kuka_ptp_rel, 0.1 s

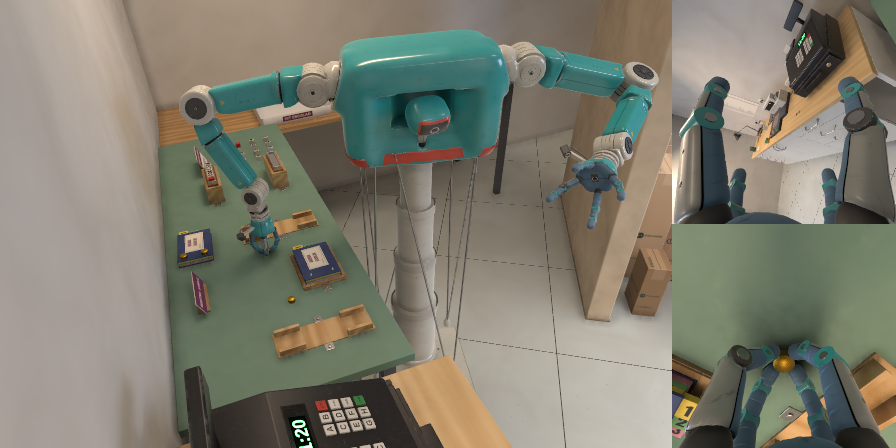R joints -2 91 -79 119 19 -30 -114, 65 -490 14, 0 -1 -100, -99 -13 0, 18, tips 0 -15 124, 15 0 124, 0 16 124, -17 0 123. L joints -6 77 -17 127 39 3 95, 428 291 355, 76 -64 -11, -63 -69 -36, 126, tips 0 73 123, 73 0 123, 0 -73 123, -73 0 123. Torso joints 649. Base. Camera 1312 -233 964, -82 -2 -57, 4 100 -8

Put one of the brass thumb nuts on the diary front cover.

R: GRIP(0.0)
R: SET_thumb({thumb_x 0.0, thumb_y 5.6, thumb_z -3.9})
R: SET_index({index_x -7.7, index_y 0.0, index_z -5.9})
R: SET_middle({middle_x 0.0, middle_y -7.6, middle_z -5.9})
R: SET_ring({ring_x 8.3, ring_y 0.0, ring_z -5.9})
